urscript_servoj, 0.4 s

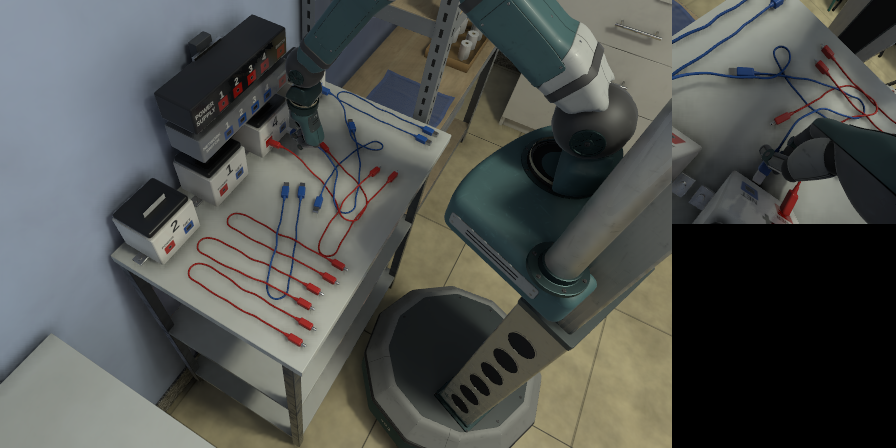R joints -26 49 100 27 -171, 556 220 34, 62 20 -76, -73 -22 -65, 0, tips 48 52 114, 21 44 118, 5 40 64. Torso joints 714. Base. Camera -109 656 841, 42 -38 -82, -61 -79 5
servoj([-0.4548, 0.8600, 1.7391, 0.4799, -2.9838])
rq_move(255)
set_thumb([0.048, 0.052, 0.114])
set_index([0.021, 0.044, 0.118])
set_middle([0.005, 0.040, 0.064])
set_torso([0.714])
set_base([0.000, 0.000, 0.0000])

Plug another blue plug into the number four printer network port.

servoj([-0.4529, 0.8743, 1.7089, 0.4944, -2.9838])
set_thumb([0.036, 0.055, 0.116])
set_index([0.021, 0.043, 0.117])
set_base([0.000, 0.000, -0.0003])
